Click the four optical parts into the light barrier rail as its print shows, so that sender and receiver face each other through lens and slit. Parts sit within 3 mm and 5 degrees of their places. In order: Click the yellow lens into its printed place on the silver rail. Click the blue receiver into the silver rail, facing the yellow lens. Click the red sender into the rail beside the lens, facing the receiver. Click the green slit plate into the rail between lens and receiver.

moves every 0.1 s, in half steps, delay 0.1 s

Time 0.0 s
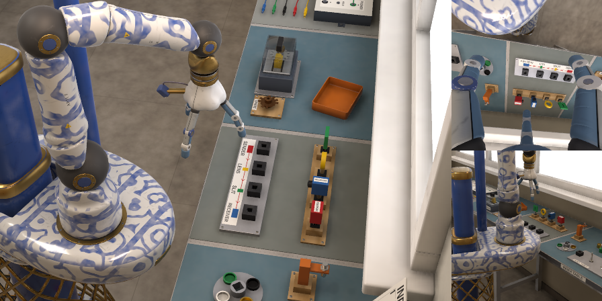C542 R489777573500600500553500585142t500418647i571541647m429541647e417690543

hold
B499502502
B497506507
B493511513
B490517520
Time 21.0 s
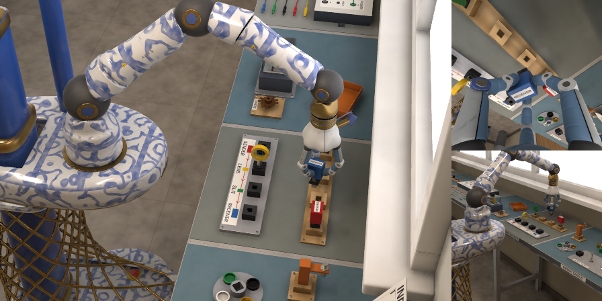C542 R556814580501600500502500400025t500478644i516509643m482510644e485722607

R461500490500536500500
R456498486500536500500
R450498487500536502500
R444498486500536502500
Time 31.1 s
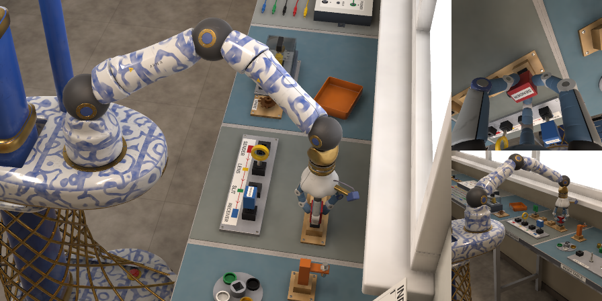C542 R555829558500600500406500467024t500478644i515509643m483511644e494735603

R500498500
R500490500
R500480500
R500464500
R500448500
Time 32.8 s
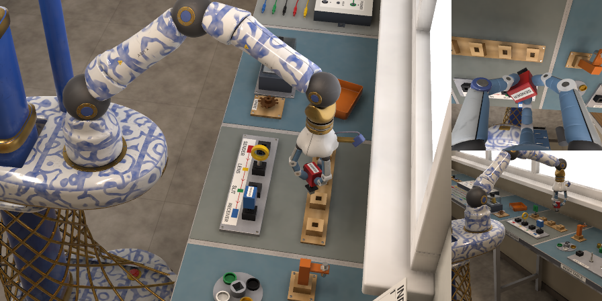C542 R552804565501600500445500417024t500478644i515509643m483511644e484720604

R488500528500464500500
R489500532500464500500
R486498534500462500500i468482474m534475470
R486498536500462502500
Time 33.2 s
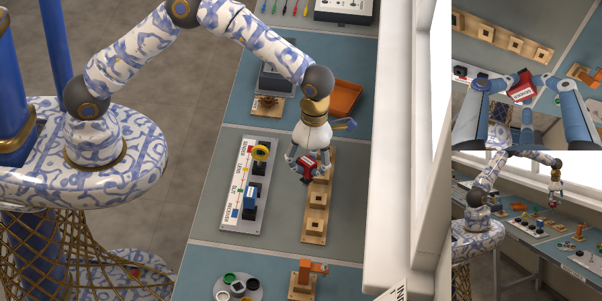C542 R549804573501600500474500404024t500478644i515509643m483511644e479715608

R485498540502464502500
R485500542502464500500
R482500543500464500500
R482500545500462500500
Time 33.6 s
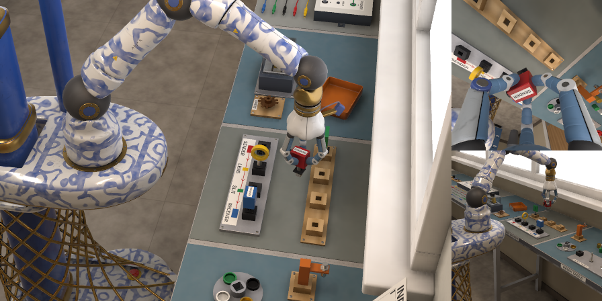C542 R546804581500600501498501400024t500478644i515509643m482511644e476713609

R483500550500462500500
R481498551500464502500
R480498555500464502500
R480498555502464500500
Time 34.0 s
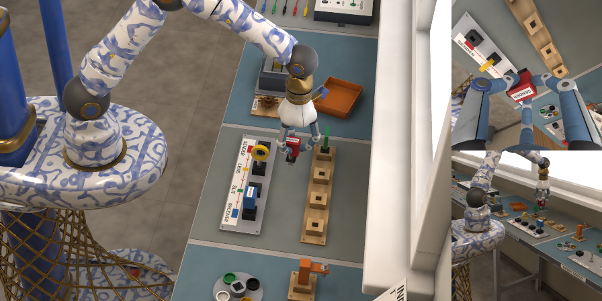C542 R542804592500600500526500403024t500478644i514509643m482511644e471709612

R478500555502462500500
R478500553500462500500i468482475m534475469
R483498551500464500500
R483498548500464502500
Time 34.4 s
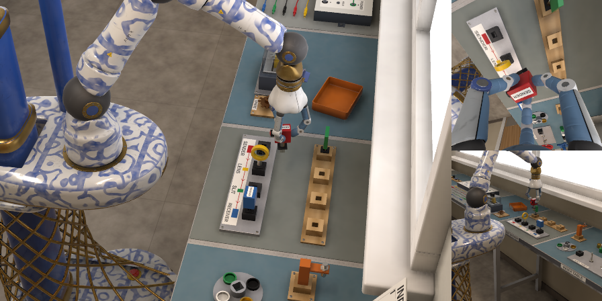C542 R537804604500600500553500415024t500478644i514509643m482510644e465705614

R482500545500464502500
R482500543502464500500
R485498542502462500500
R486498538500462500500
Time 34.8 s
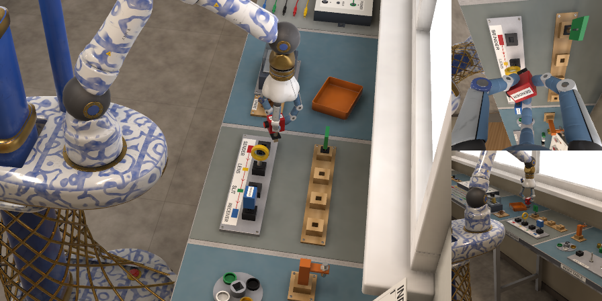C542 R534804614500600501574501433024t500478644i514509643m482510644e462703616

R488500536500464500500
R488500534500464500500i469482475m534475468
R487500530500464500500
R488498528502462500500
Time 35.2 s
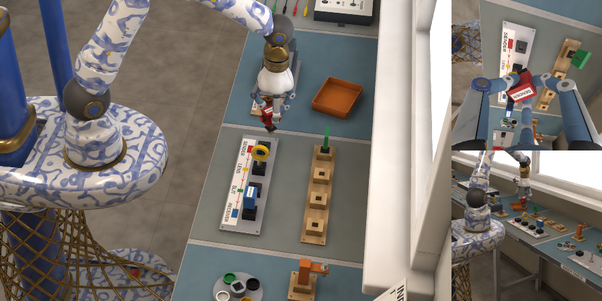C542 R530804622500600500591500460024t500478644i514509643m482510644e459702617

R491498525502462502500
R493500523500464502500
R493500523500464500500i470483476
R492500519500462500500
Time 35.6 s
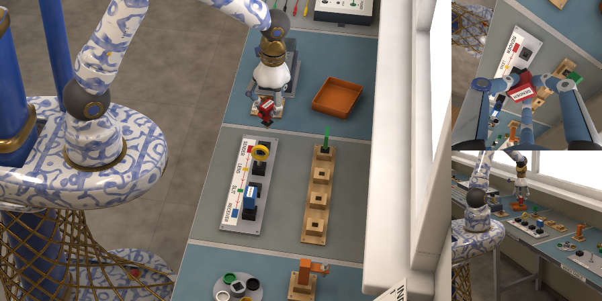C542 R529804627499600500599501484024t500478644i514509643m482510644e459701617

R493506515500462500500
R495514513500464500500
R495528511500464500500
R496540507500464500500
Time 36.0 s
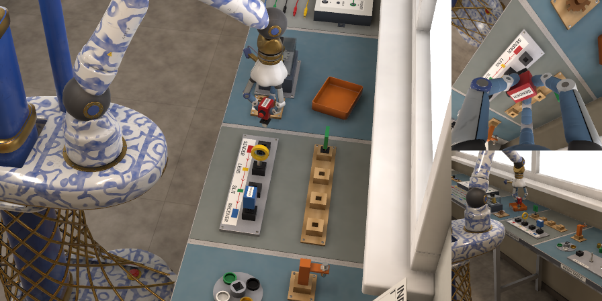C542 R527806631500600500599500512024t500478644i514509643m482510644e459701617

R499546506500470500500
R499544504500478500500
R500532502500488500500
R500518500i471482477
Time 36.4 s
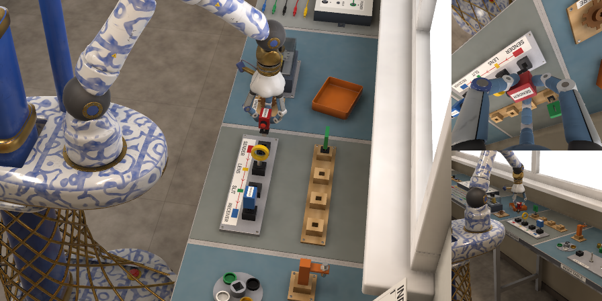C542 R527816632499600500595501532024t500478644i514509643m482510644e463704617

R498508500
hold
hold
Rt499531480i471483477m535474467
R500500500
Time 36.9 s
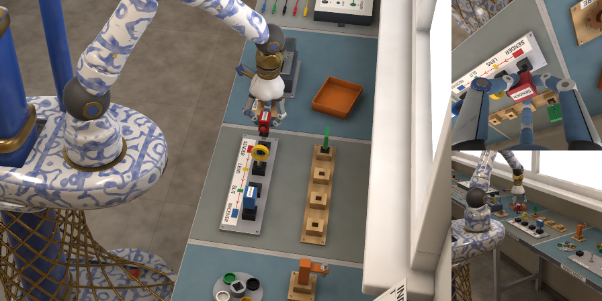C542 R527817632499600500595501533024t500478644i514509643m482510644e464705618

R502508500500498500500
R502518500498498502500
R500522500498498502500
R500522502
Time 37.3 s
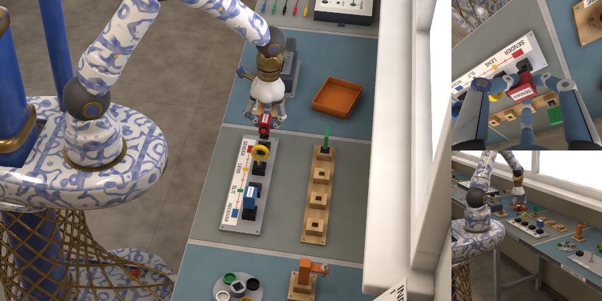C542 R527820632499600499594502534024t500478644i514509643m482510644e465706618

R500516500
R500514500
R500516500t499531480i471483478
R500516500
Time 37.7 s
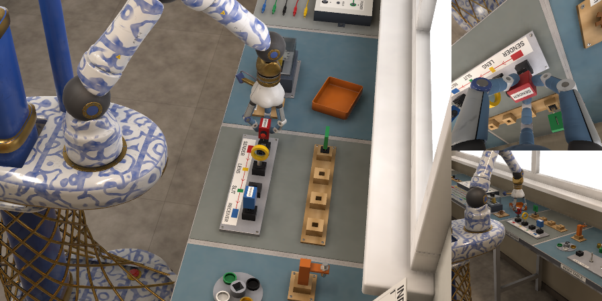C542 R527824632498600499594502534024t500478644i514509643m482510644e467708619

R500520500
R500522500
R500522500e510512512
R500526500e512514513
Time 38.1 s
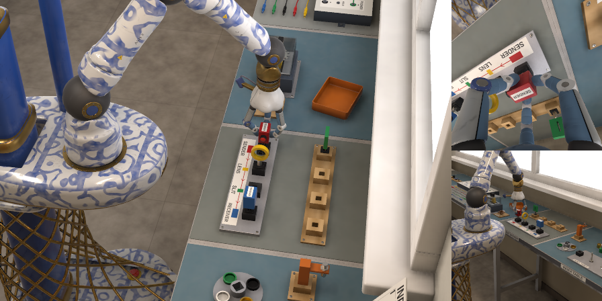C542 R527828632499600499594501534024t500478644i514509643m482510644e470709620

R500532500t500529483i467481472m536479471
R500534500
R500534500500500502500
Ri470482476
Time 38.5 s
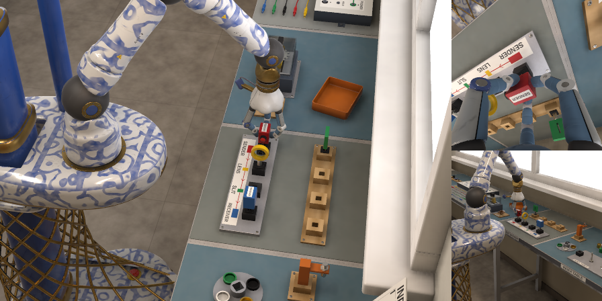C542 R527829632499600499594501534021t500478643i512507640m484511643e470710622

R499518496
R499508496
R501500496
R501494496
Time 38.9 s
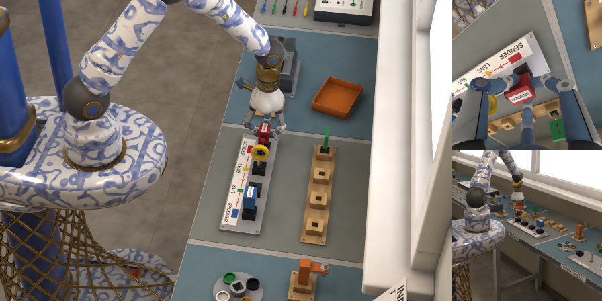C542 R527829632499600498594502534021t500478643i512507641m484512643e470710621

R501494496
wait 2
Rt500516492i483490489m519488488
Rt500500499i499500500m501500500
Rt500499500i501500500m499500500
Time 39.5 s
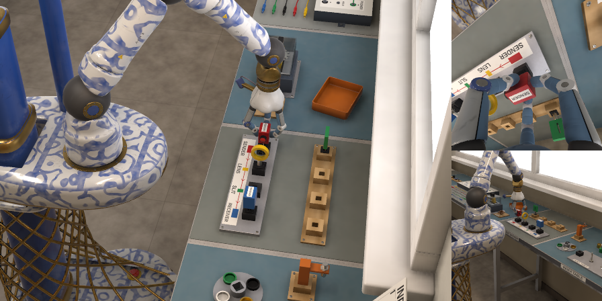C542 R527828632498600499594502534022t500478644i512508642m483512644e469710621

Rt500499500i501500500m499500500
Rt500499500i501500500m499500500
Rt500498500i501501500m498501500
Rt500497500i502501500m497501500
Ri501501499
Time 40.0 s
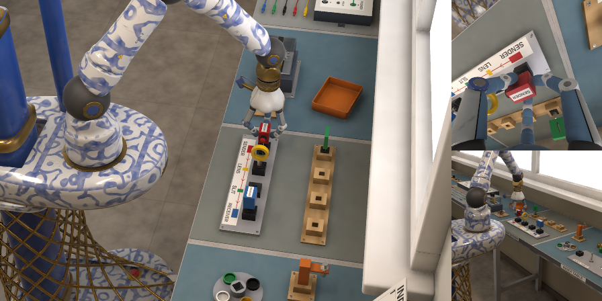C542 R527828632499600499594502534030t500473645i516510643m480514645e469710621

Rm499501500
Rt500501499
Rt500502500
Rt500502500
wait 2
R500492500t500499500i502501501m498501500
R500482500t500496501i507504503m495501501
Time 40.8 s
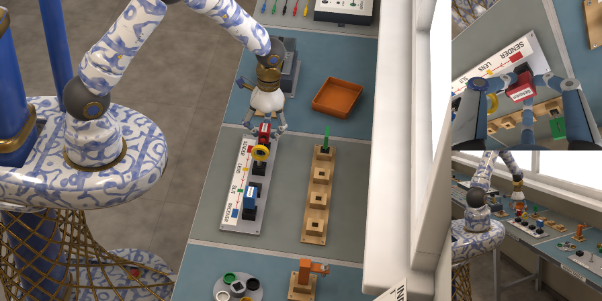C542 R527828632499600499594502534031t500474644i517510642m479514645e469710621

R498466500t500494502i509505504m494501501
R500454500t500498502i506503504m498499502
R507448497500502500500t500502500i498499501m504497500
R517450496500506500500t500515495i482489493m519489492
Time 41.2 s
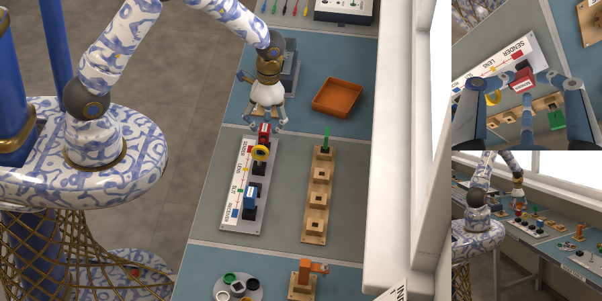C542 R527821632499600499594502534043t500469646i524514645m475515646e466707620

R536464494500514500500t500501500i500499500m501499500
R555478492500522500500t500498502i505502502m496502502
R574492488500528500500t500494503i510506504
R589498485500532498500
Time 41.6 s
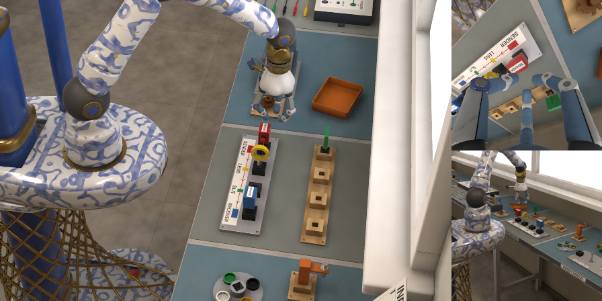C542 R535813631499600499597502524030t500474646i519511645m481511645e467707619

R598500484500534498500
R595500486500534498500
R589506487501532496500
R576510488501530496500
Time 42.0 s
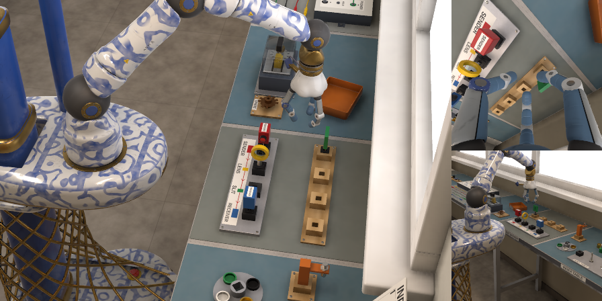C542 R555812628498600499600502499039t500472647i524514646m477514647e481720620

R555516492501522496500
R536520494500514498500
R519516496500508498500
R506510499
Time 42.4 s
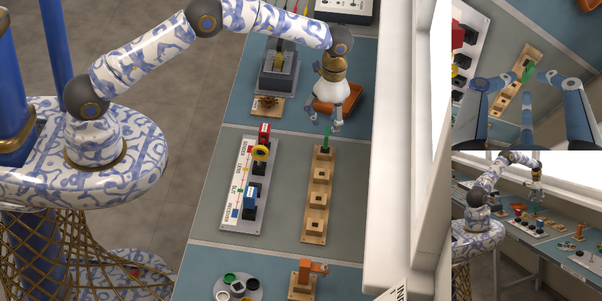C542 R568816626499600500598501482039t500472647i524514646m477514647e490732619

R500504502
hold
hold
hold
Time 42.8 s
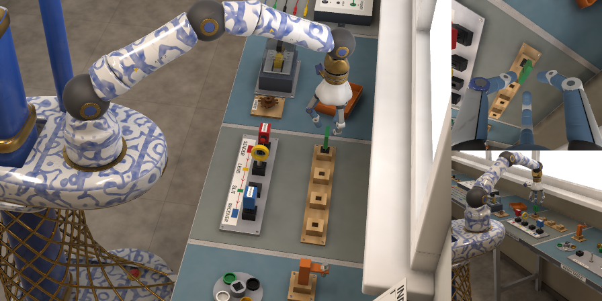C542 R569817626500600500598500481039t500472647i524514646m477514647e490733619

R500504500
R500510500
R500522500500498500500
R500530500t500502500i498499500m502499500
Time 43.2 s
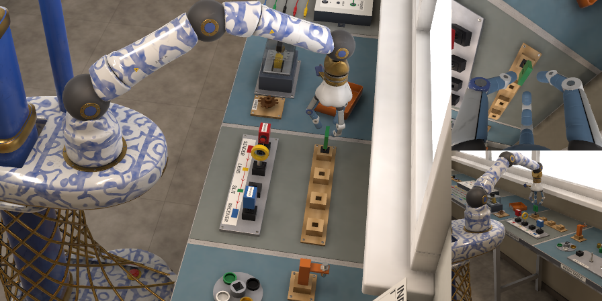C542 R569820626500600500598500481039t500472647i524514646m477514647e491734619

R500532498t500506498i492496497m508495497
R500530498t500502500i498499500m502499500
R500522500t500502500i498499500m502499500
R500514500t500510496i488493495m512493494
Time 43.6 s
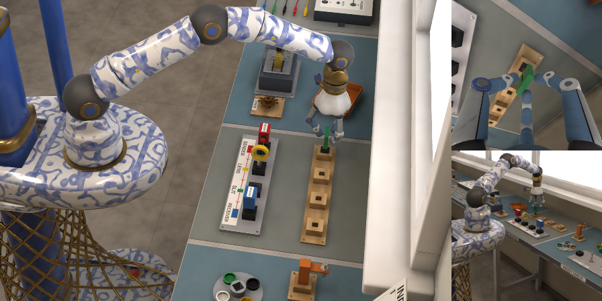C542 R569826626500600500598500481030t500476646i520512645m481511646e492736619

R500506500t500501501i500500501m500500501
Rt500506498i492495497m508495497
Rt500512495i486491492m515491492
Rt500502501i499499502m500500502
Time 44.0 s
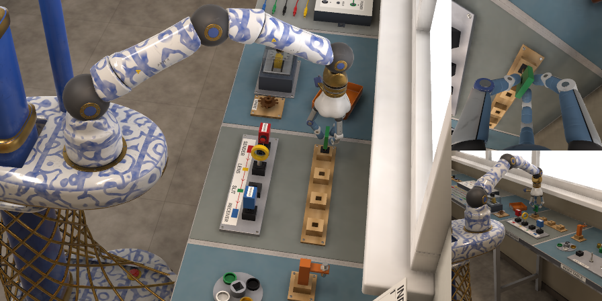C542 R569827626500600500598500481018t500481645i514508644m486508644e492737619

Rt500495503i502501504m494504504
Rt500503499i499498500m501498500
Rt500519491i480488486m521487486
Rt500529482i468481472m534480471
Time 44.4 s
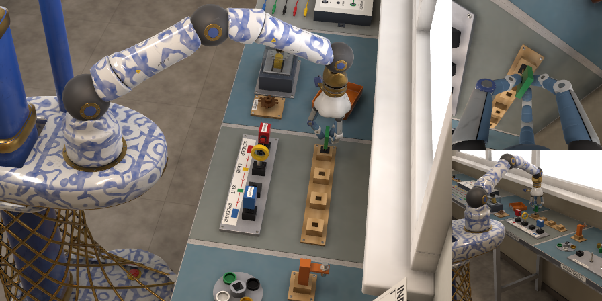C542 R569827626500600500598500481013t500483645i511506644m489507645e492737619

Rt500527483i473483475m528482475
Rt500527482i475483477m524482477
Rt500526483i474483476m526482476
hold
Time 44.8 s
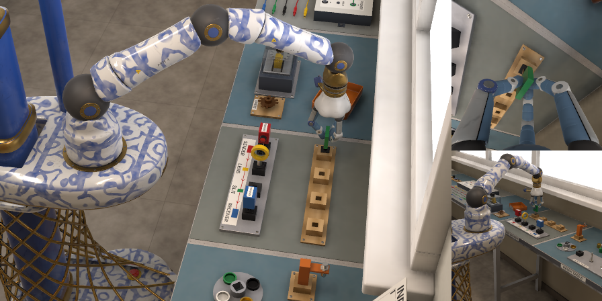C542 R569827626500600500598500481004t500486644i506506642m495506642e492737619

hold
R498492500
R498482500
R498466500
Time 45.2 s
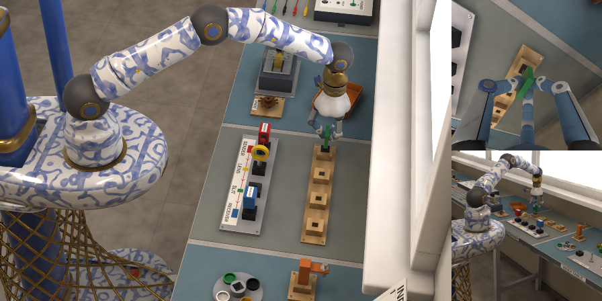C542 R569826626500600500598500481004t500486644i506505642m495506642e492736619

R498454500500502500500
R497448497500510500500
R493448494500518500500
R486462491502526500500
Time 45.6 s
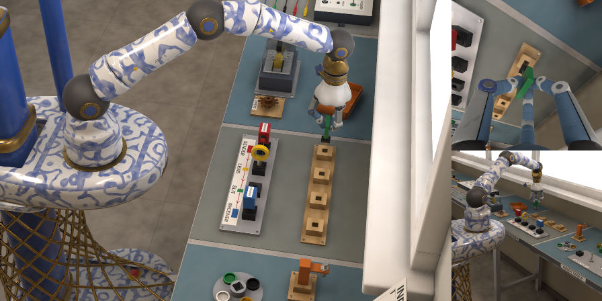C542 R568815625500600500597500474004t500486644i506505642m495506642e489731619

R481478486502534500500
R476490480500538500500
R468498477500536500500
R461500473500536500500
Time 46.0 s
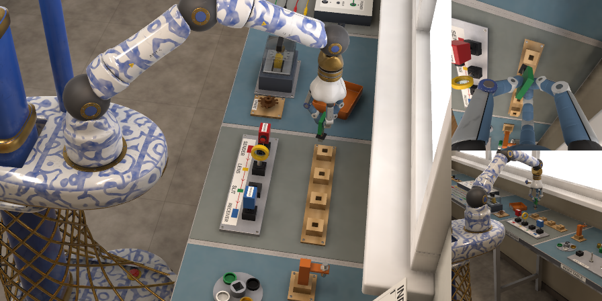C542 R563812622500600501588500453004t500486644i506505642m495506642e486726619

R456498468500538502500e470466508
R450498465500538502500
R447498462500536500500
R440498456500536500500
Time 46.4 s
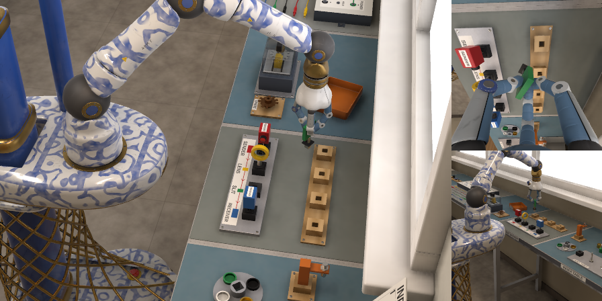C542 R553812615500600501571500430004t500486644i506505642m495506642e479718620

R435498453500536500500
R433500453500536502500
R435500453500536502500
R440500456500538502500
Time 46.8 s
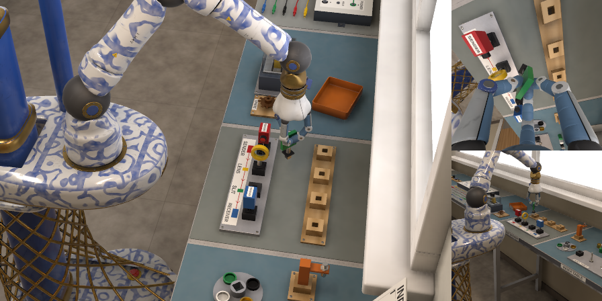C542 R539812604501600501550500413004t500486644i506505642m495506642e471709617

R443498459500538502500
R448498464500536502500
R454500467500536500500
R461500471500536500500
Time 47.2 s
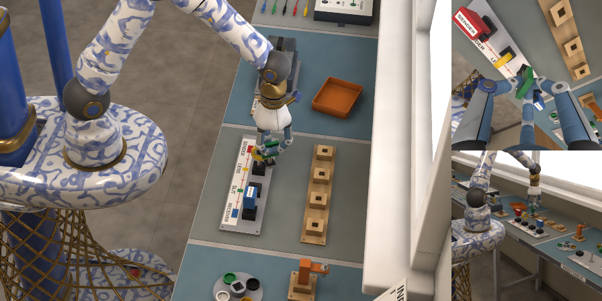C542 R527812596501600501523501403004t500486644i506505642m495506642e463704615

R469500475498536502500
R473502482500536502500
R479506485500536500500
R486512489500530500500
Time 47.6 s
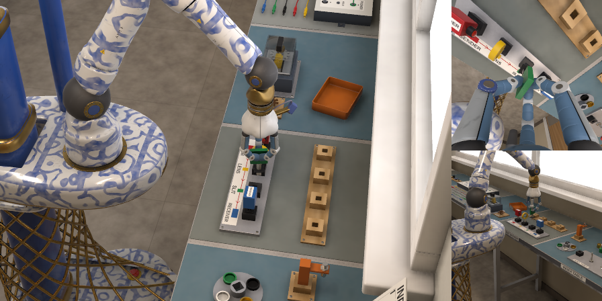C542 R520813591501600500495500400004t500486644i506505642m495506642e459701614

R491516494500520502500
R495514497500512502500
R498508498
R500504500
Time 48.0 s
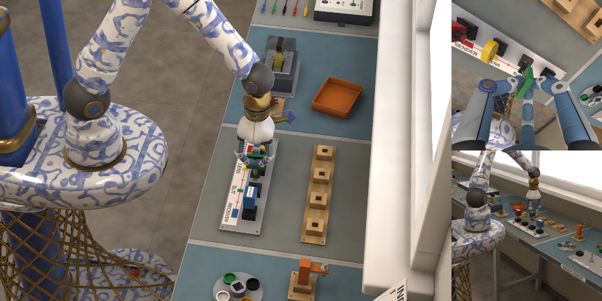C542 R519816589500600500481500402004t500486644i506505642m495506642e460702615

hold
R500500500
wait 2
R500508500500502502500
R500518498499504504500
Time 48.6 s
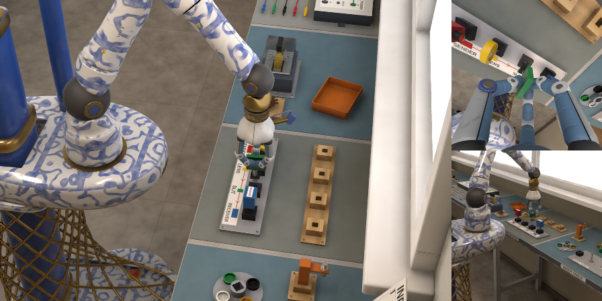C542 R519816589500600500481500402004t500486644i506505642m495506642e461702615

R502522498499504504500
R502520500500504502500
R500518502
R500514500
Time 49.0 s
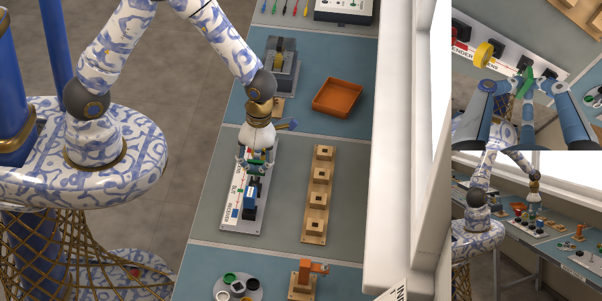C542 R519820589497600500478499402004t500486644i506505642m495506642e464705616

R500514500
R500516500
R498520500
R498524500
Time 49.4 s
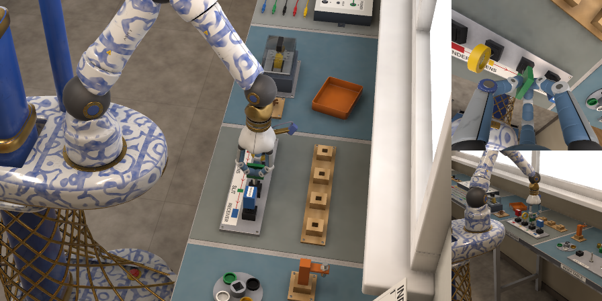C542 R519824589497600500478499402004t500486644i506505642m495506642e467706616

R500524500
R500526500t500525484
R500528500
R500530498
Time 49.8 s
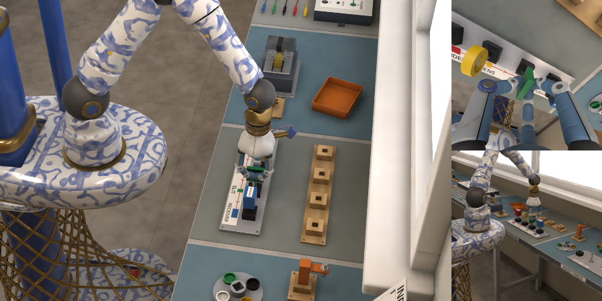C542 R519827589498600500478499402003t500487643i505506642m496506642e468707616

R500530498i475482477
R500528498
R500520498t500524486
R498510498
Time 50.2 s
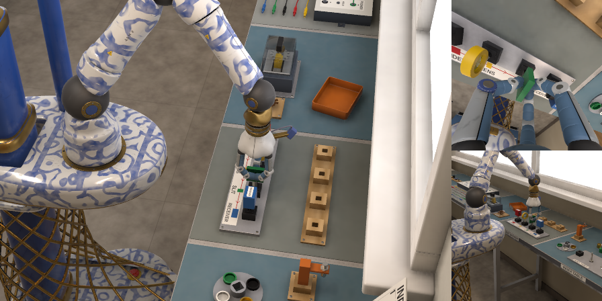C542 R519827590498600500478500402003t500487642i505507642m496507642e469707616

R498502498
R498494498
R500494498
R500496498500500500500t500525484i474482476
